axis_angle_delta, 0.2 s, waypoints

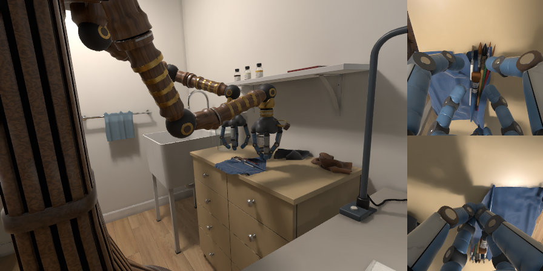R 696 -122 214, 0 2 -100, -70 71 1, 5, tips 0 -9 181, 8 2 183, 0 16 181, -11 0 184. L 674 78 227, 0 -3 -100, 71 70 -2, 51, tips 0 36 179, 36 0 179, 0 -35 179, -36 0 179. Base. Camera 0 -781 494, 48 86 -18, 86 -50 -7

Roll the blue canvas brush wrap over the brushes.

right position: 0.1 -0.1 0.1; rotation: 1.00 -0.01 0.00 2.5; gripper: 0.0; thumb: 0.0 1.3 -0.7; index: -2.0 -0.2 -1.0; middle: 0.0 -1.8 -0.9; ring: 2.3 0.0 -1.2
left position: 0.3 -1.2 -0.1; rotation: -1.00 -0.07 0.00 3.2; gripper: 5.2; thumb: 0.0 0.1 0.1; index: 0.0 0.0 0.0; middle: 0.0 0.0 0.0; ring: 0.0 0.0 0.0
base: 0.0 0.0 0.0
